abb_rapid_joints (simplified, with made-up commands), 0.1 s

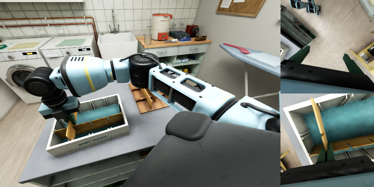R joints 120 14 -92 74 91 -88 -94, 578 -50 77, 0 1 -100, -44 -90 -1, 3. L joints 28 116 26 118 124 -97 37, 356 385 291, 0 0 -100, 0 100 0, 110. Torso joints 378. Base. Head -46 41. Camera 183 -61 468, 52 -55 -65, -72 -69 0
T_ROB_R: MoveAbsJ [119.8,13.9,-91.8,74.0,91.3,-88.4,-93.9], v10, fine, tool0;
T_ROB_R: g_MoveTo 2.9;
T_ROB_L: MoveAbsJ [27.9,115.5,26.2,118.4,124.3,-97.3,37.0], v10, fine, tool0;
T_ROB_L: g_MoveTo 110.0;
Set_torso [377.9];
Set_base [0.0,0.0,0.0];
Set_head [-46.1,40.9];

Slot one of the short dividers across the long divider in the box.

T_ROB_R: MoveAbsJ [119.6,13.5,-91.9,73.2,91.4,-88.6,-94.3], v40, fine, tool0;
T_ROB_R: g_MoveTo 0.3;
T_ROB_L: MoveAbsJ [27.8,115.5,26.2,118.4,124.3,-97.3,36.9], v10, fine, tool0;
Set_base [0.0,0.1,0.0];
